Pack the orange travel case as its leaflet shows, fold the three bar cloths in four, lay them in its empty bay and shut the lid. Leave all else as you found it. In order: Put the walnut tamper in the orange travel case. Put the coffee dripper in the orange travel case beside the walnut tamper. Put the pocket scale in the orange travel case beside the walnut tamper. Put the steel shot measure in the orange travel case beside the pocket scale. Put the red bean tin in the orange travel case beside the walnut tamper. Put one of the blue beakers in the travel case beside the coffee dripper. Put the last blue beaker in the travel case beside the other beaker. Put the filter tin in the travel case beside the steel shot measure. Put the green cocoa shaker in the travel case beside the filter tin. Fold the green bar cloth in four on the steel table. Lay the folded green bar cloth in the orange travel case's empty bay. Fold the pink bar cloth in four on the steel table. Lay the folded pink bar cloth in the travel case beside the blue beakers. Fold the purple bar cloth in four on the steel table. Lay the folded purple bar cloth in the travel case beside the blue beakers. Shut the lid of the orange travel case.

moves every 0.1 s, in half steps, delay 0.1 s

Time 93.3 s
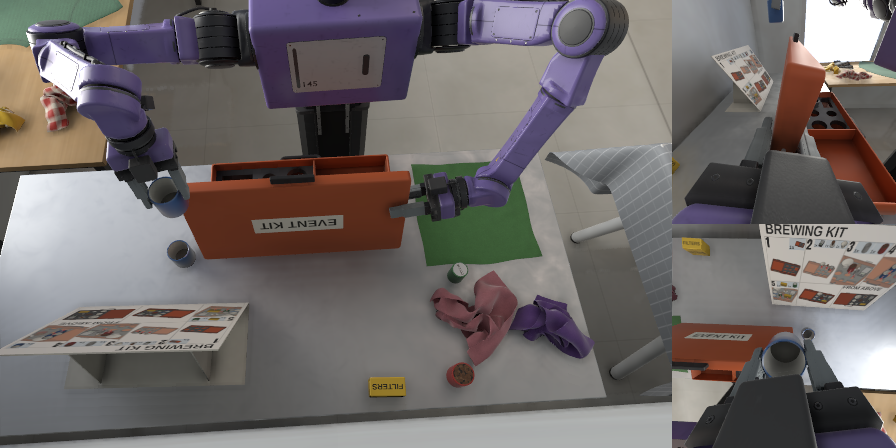C567 R415680343507597476403500474055e363666416 L523723354402520492495515599034e596639392

R435500539 L500502442540500501500
R452500528 L500506446538500503500
R471498516 L502508450534500503500
L501510456532500500500
R496498502 L501510462528500500500
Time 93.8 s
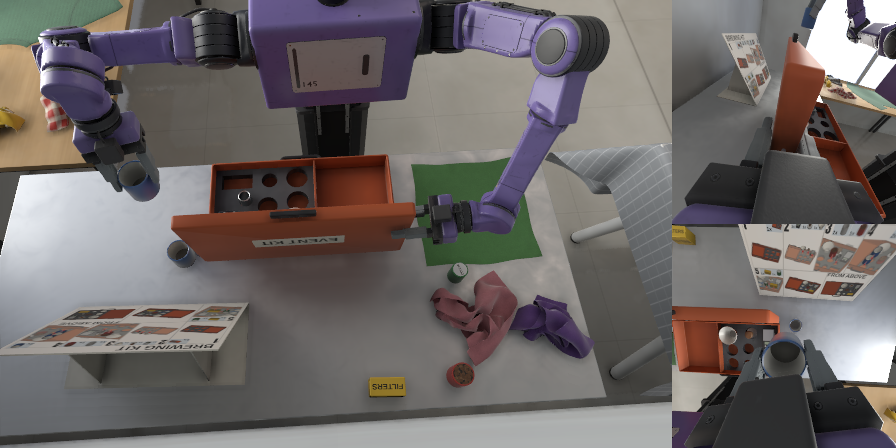C567 R404680350506597476403500474055e362673421 L524724342402519498496488599034e588642384

L502508468524500500521
L504506478
L505502488508500501527
L512500497
L520496500500498500505
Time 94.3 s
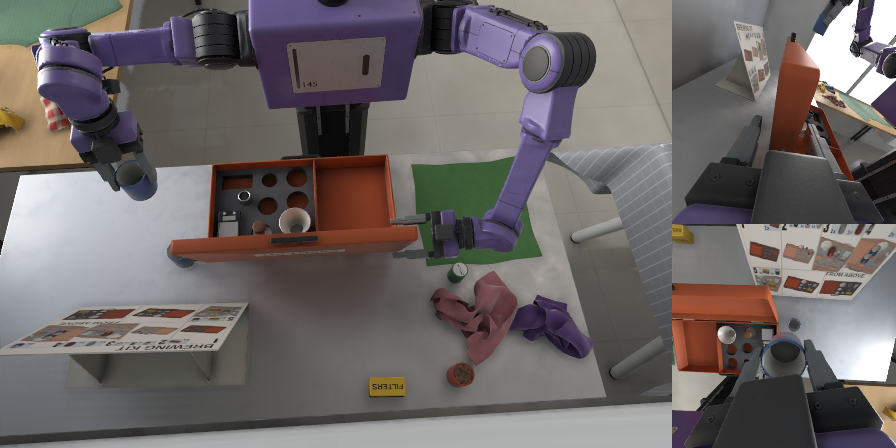C567 R403680350506597476403500474055e362673421 L524725337402519501496475597061e585644381

L534494501
L544490499498500500505
L554490498500500500500
L561490495500498498500e529498518
L561492491500494494500
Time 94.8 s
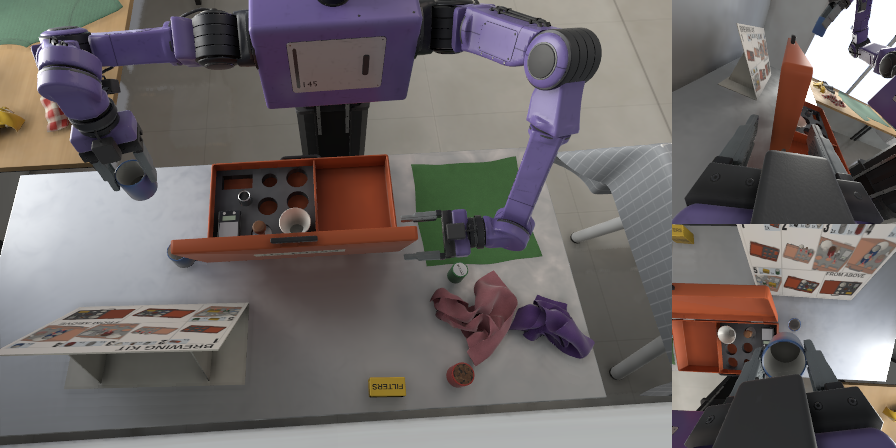C567 R403680350506597476403500474055e362674421 L532724337402519500495475597071e589644384

L557494484501490490500
L552498478501486484500
L544502471502480480500
L535506465502476476500
L531510460500472472500
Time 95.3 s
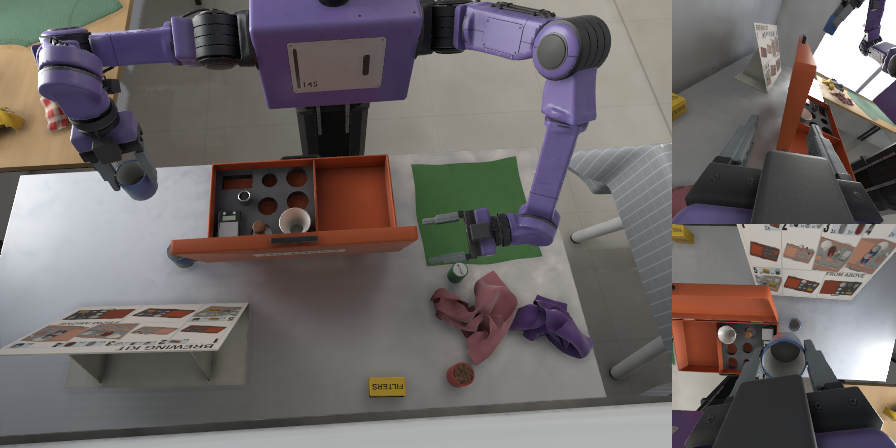C567 R403680350506597476403500474055e362674421 L543723333404528491484475596071e590639387

L529512458500470470500
L529512456500470470500
L529512458502468468500
L531512458502468468500
L531512456502468468500e455468507
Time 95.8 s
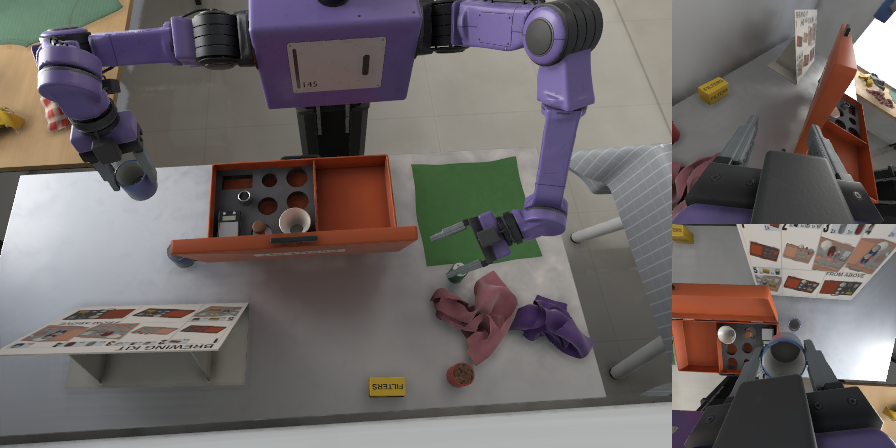C567 R403680350506597476403500474055e362674421 L550725325416547473460480589071e581632388

L533512456500468468500
L533510456500468468500
L535510459500468470500
L531512458502468470500
L529512458504468472500
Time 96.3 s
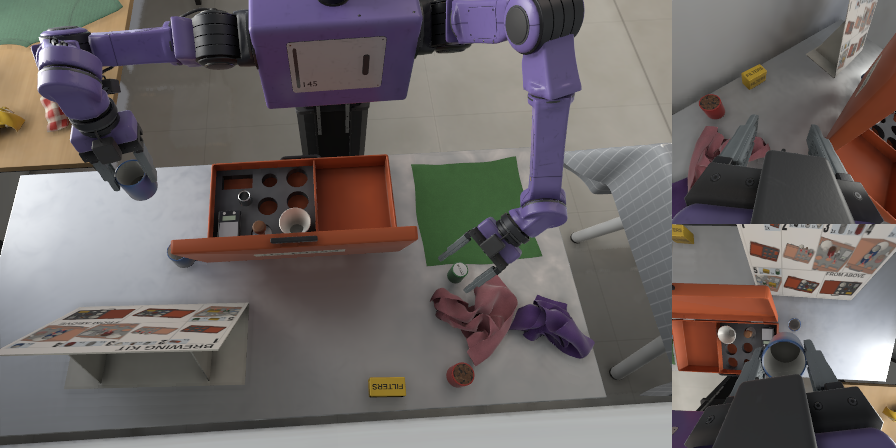C567 R403680350506597476403500474055e362673421 L557728316436564457438490578071e571627389

L523514456508466475500
L519516455510466479500
L514518453513464483500
L510520451515464485500
L506522450517462489500
